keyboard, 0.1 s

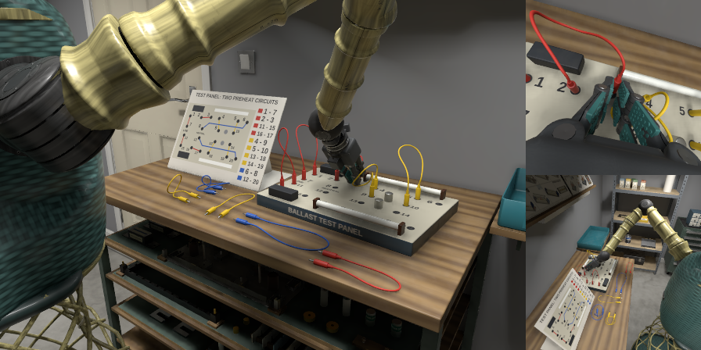R 257 372 1076, 46 75 48, 72 0 -69, 11. Base. Camera 441, -1 33 95, 100 2 0

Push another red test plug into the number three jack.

> a1 s1 k1 j1 x11
